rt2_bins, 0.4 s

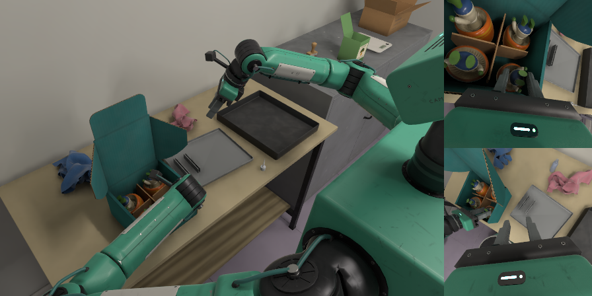R 640 -86 309, 34 33 -88, 65 -76 -3, 35. L 585 104 104, 60 -22 -77, 10 -94 34, 39. Base. Camera 31 467 906, 52 -52 -68, -68 -74 4

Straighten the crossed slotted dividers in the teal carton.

0 128 128 128 128 128 128 173 128 128 128 128 128 128 150 128 128 128
